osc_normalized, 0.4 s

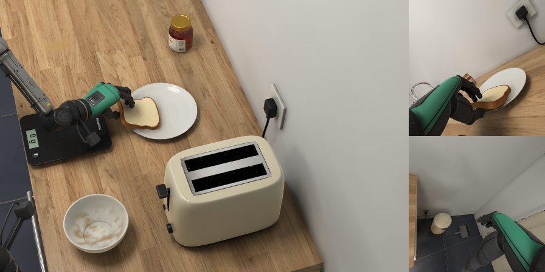R 540 12 352, 0 0 -100, 100 0 0, 96, tips 15 -12 123, 21 106 124, 4 106 125, -13 107 122, -28 104 102. L 250 676 47, 18 53 -83, -25 -79 -56, 18, tips 15 -30 124, 24 -63 126, 6 -62 126, -10 -40 66, -22 -39 60. Camera 932 -283 1442, -26 55 -79, 89 46 3

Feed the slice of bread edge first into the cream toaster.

[0.000, 0.000, 0.000, 0.000, 0.000, 0.000, -1.00, 0.000, 0.000, 0.000, 0.000, 0.000, 0.000, 0.000, 0.000, 0.000, 0.000, 0.000, 0.000, 0.000, 0.000, 0.000, 0.029, 0.024, 0.120, 0.000, 0.000, 0.000, 0.80, 0.001, -0.004, -0.005, 0.000, 0.014, -0.006, 0.000, 0.004, -0.006, 0.000, 0.000, 0.000, 0.000, 0.000, 0.000]
